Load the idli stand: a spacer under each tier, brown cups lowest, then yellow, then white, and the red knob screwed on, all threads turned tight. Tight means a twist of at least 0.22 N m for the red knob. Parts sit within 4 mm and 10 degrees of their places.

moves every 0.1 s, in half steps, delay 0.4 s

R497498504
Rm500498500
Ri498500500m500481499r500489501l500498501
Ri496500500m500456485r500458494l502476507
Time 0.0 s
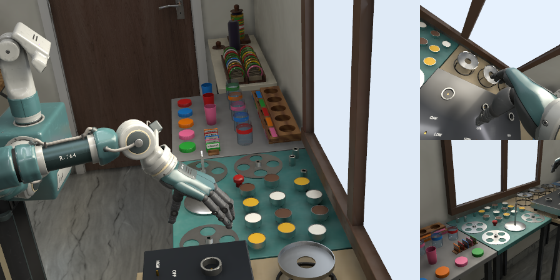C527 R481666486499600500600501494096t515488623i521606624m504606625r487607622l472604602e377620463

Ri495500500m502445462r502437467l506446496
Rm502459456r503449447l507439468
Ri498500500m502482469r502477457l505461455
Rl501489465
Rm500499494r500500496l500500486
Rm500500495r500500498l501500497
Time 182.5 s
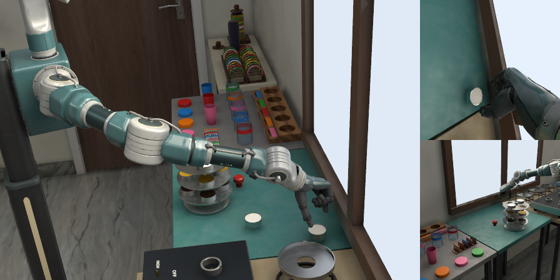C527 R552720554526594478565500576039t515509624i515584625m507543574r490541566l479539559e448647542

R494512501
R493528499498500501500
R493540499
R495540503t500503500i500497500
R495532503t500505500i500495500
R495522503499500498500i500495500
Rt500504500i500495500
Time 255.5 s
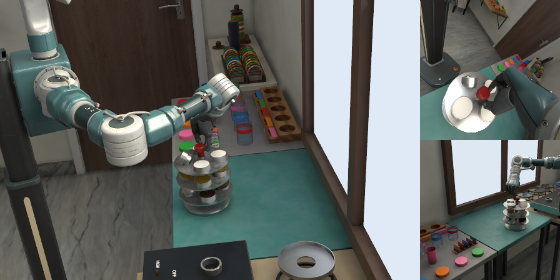C527 R478687606500600500446500584012t515527624i515563625m506545563r490543556l478542551e437640530

R493508499498536501500r500500499l500500499
R493506499501550502500
R491506500501560502500t511529488i504478490
R491506500500564500500t507529489i505474488m500500499
R492508502498564501500
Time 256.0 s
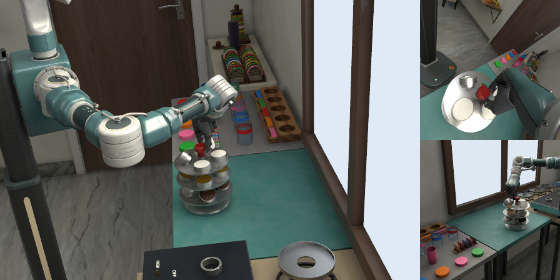C527 R479688606501600500457500590007t513530623i516560624m506545563r490543557l478542552e436640529

R493508499498566501500
R493504499498566501500t507514495i502482492
R493506499500566500500t506487506i497512504m500499506r500498505l501499504
R493508499500566500500t506491507m500498512r500497510l501497509
R493508499498566501500t507492506m500499511
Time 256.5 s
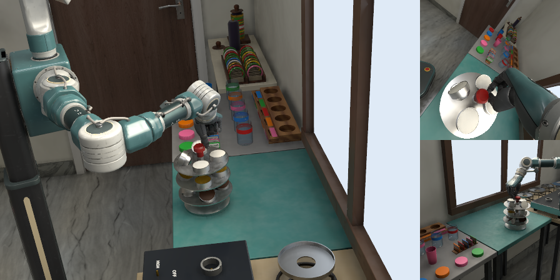C527 R479689607500600500507500600000t509546618i518550621m506545562r490543556l478542551e427639523

R491510500498564501500t507493505
R490510503498564501500t507492504i500499500
R495498503500480500500t508501500i502487496m500500499r500501499l501501499
Rt509510495i504476490m500500497r500500497l501500497
Rt509516492i505473487r500500497l501500497
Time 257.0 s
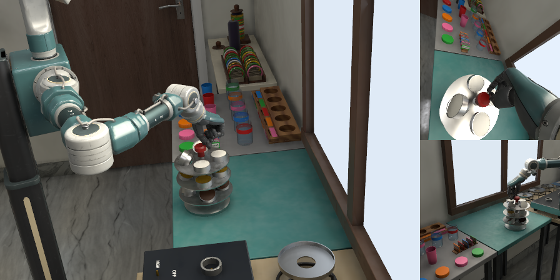C527 R480689606500600500560500580000t508550620i515562625m507543573r490540565l478539559e420638519

Rt509516492m500500497r500500497l501500497
Rt509515492i504480490m500500497r500500497l501500497
Rm500500497r500500497
R496502500t507488506i498510504m500499503r500500505l499500504
R497496499t507492504i499504502r500500505
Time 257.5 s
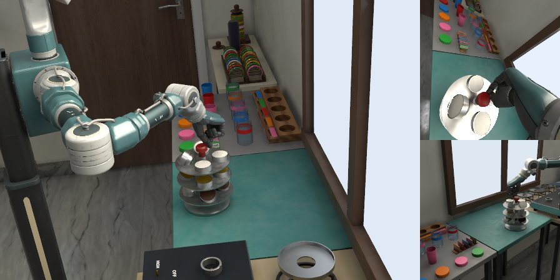C527 R481688606500600500558500582000t508553619i517552622m507544572r490540563l479539557e420638519

R502484499t508502500i501493497m500499500r500501502l500501502
R504474498t506492505i499499501m500500502r500500502l500500501
R504466491t506493504r500500501
R502466474498498496500t506483503i498509501m500500502
R496470446495496496500t506482501i499513500
R487482419494494492500t502479501i499517500
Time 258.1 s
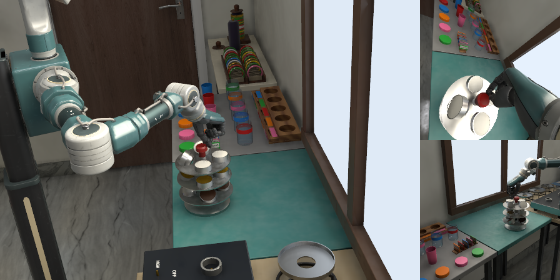C527 R481687606500600500558500582000t509550620i517554624m506544573r490540565l479539559e420638520

R481500404491492487500t500484500i499514500
R477520401489490483500t500490500
R476534407488488481500i500503500e406490479
R476546411489488479500e407494486
R479556416489486479500
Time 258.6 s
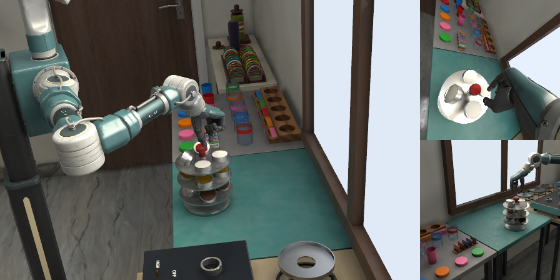C527 R481680596503600498556500583011t515529624i515567625m506544574r490540566l478539559e413636516

R479566421488486477500
R481576429488486477500
R481584438488486477500
R484590448489488479500e469510501
R488596459490488481500
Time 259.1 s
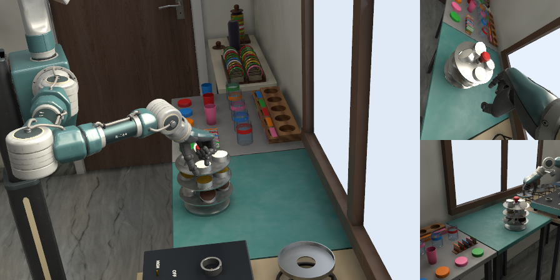C527 R477689573520597490547500588025t515519624i515575625m506544574r490540566l478539559e390634512

R491598471492488481500
R493590483493490483500
R496568493494494489500
R497542499496496493500
R499520503
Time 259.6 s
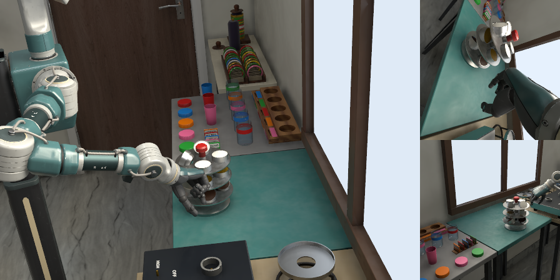C527 R473710557539591485537500593025t515519624i515575625m506544574r490540566l478539559e379634512

R497506504
hold
hold
hold
hold
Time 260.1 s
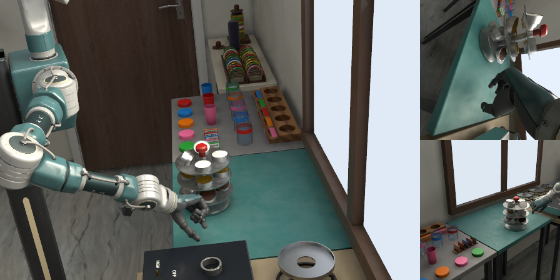C527 R473725554548586484532500595025t515519624i515575625m506544574r490540566l478539559e382638511

hold
hold
R500500504
hold
hold
R500498504
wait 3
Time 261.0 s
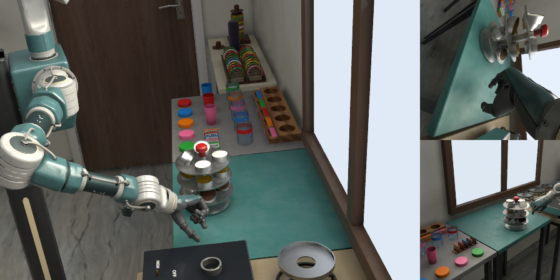C527 R473725554548586484532500595025t515519624i515575625m506544574r490540566l478539559e382638511

R499480503t500497500i500503500
R499456503
R501428506501500506500t500497500
R501412511504498512500
R504402520506498515500e485492501
R504400529505498518500e498500501
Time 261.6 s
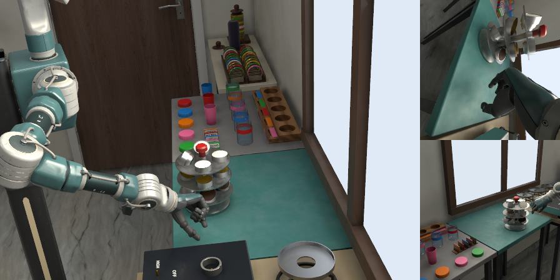C527 R473723554548586484532500595027t515518624i515576625m506544574r490540566l478539559e382638511

R506404542507496521500e520498499
R507410553508496523500e538498498
R509418565508496523500e556498500
R509430577506496524500
R509440586506496524500
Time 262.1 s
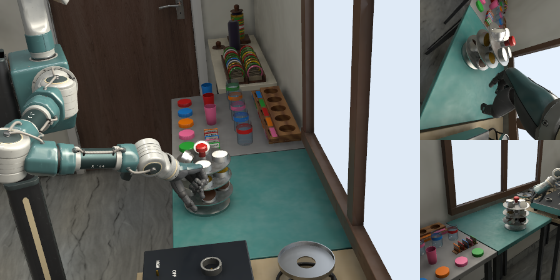C527 R473701559538592487531501595030t515516624i515578625m506544574r490540566l478539559e377634512

R509448590508496523500
R509458595507496521500
R508468597507496521500
R507480600506498520500
R506490594504498516500
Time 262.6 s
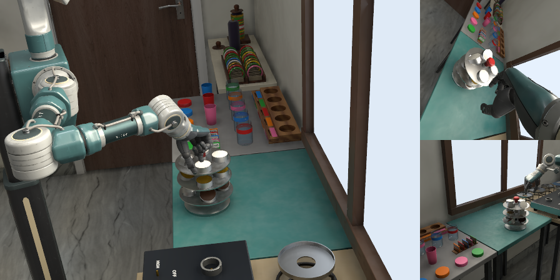C527 R475683576519598494527501596030t515516624i515578625m506544574r490540566l478539559e391634512

R505498574501498511500
R502504551501498506500
R499506528502500504500
R498504513
hold
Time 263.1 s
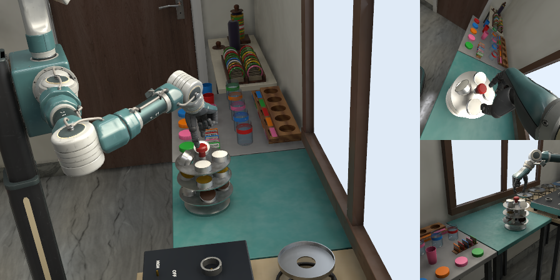C527 R477678600502600499525501597030t515516624i515578625m506544574r490540566l478539559e415637517

hold
hold
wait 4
R496498500
hold
hold
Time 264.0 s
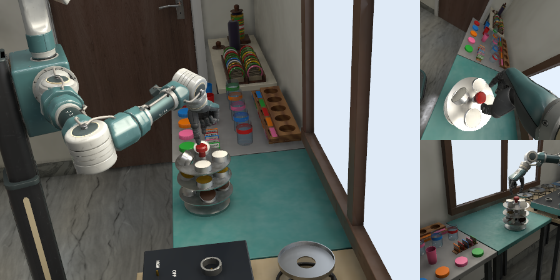C527 R477679605500600500524500597030t515516624i515578625m506544574r490540566l478539559e421638520

hold
R496514500e494488497
R496528500
R496536500
R498534501t500503500i500497500
R498526501t500506500i500495500
R498518501502500499500i500495500
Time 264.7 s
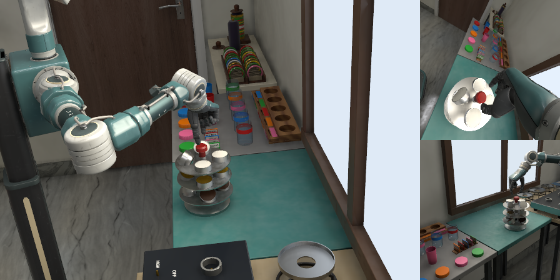C527 R477679604500600500524500597030t515516624i515578625m506544574r490540566l478539559e421637520

R496510502t500504500i500495500
Rt500504500i500495500
Ri500495500
Rt500504500i500495500
Rt500499500i500499500
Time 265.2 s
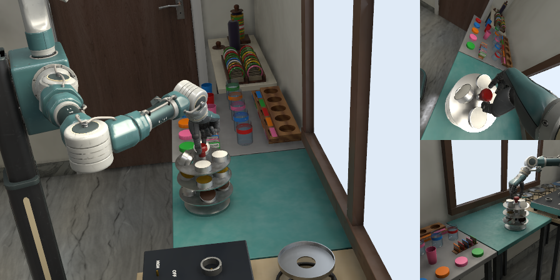C527 R477687604500600500524500597023t515521624i515573625m506544574r490540566l478539559e420637519

Rt501508498i501492498m500500499r500500499l501500499
Rt501517496i502483495m500500497r500500497l501501498
Rt502523493i503478492l501500497
Ri503479493m500500497r500500497l501500497
R496498502500498500500t502523493i503478493m500500497r500500497l500500498
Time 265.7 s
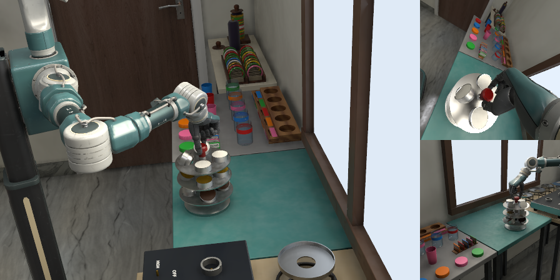C527 R477687604500600500524500597018t515523625i515569626m506544574r490540566l478539559e420637519

R496498502497494499500m500500497r500500497l500500498
R496498502497490499500m500500497r500500497l500500498
R496498502500486500500
R496498502500480500500m500500497r500501497l500501498
R496498502500474500500
R496498502500470500500t500522494m500500497l500501498
R495498503500464500500m500500497r499501499
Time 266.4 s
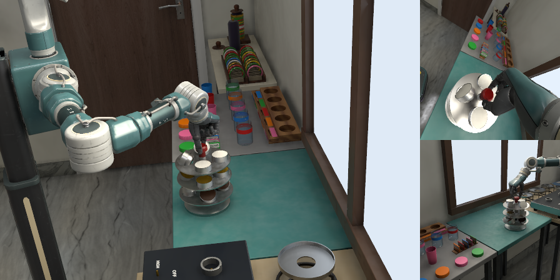C527 R477687604500600499521501598015t515525624i515567625m507544568r491540560l479539554e421637520

R495498503500460500500
R495498503498454501500t496521493m500501499r499501499l500501499
R495498503498450501500
R495498503500444500500
R495498503500440500500i504477492r500502499
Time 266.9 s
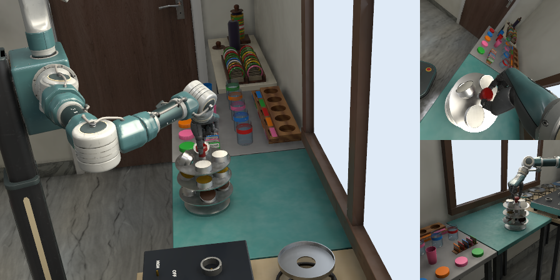C527 R477687604500600500499500600015t519526624i515567625m507544564r490541557l479540552e425638522

R494498501500436500500
R495498503498434501500e546508537
R496498502498432501500
R496498502497432499500
R496498502499432498500
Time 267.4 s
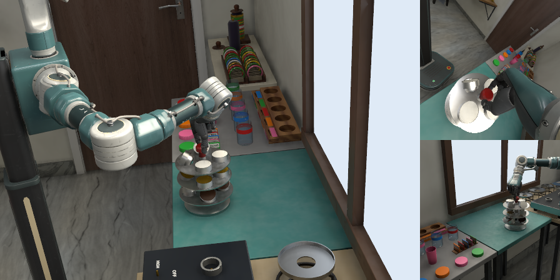C527 R477687604500600500457500590016t517525624i515567625m507545563r490542556l478541551e434640527

R496498502500434500500e539498540
R496498502498438501500
R496498502497446499500
R496498502499454498500
R496498502500464500500
